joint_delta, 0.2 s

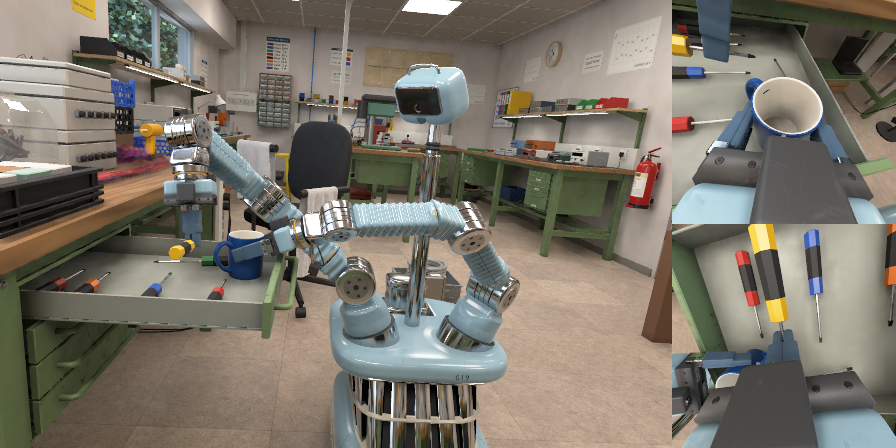R joints -87 -30 -77 56 -47 108 -20, 375 -581 96, 25 11 -96, 2 -99 -11, 3. L joints -47 61 31 58 16 36 -57, 296 -482 61, -25 -88 -41, -96 28 0, 77. Torso joints 157. Camera 1245 -346 344, -97 6 -22, 4 100 8

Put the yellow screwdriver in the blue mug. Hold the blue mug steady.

R500475516413581541563497 L500500500500500500500490
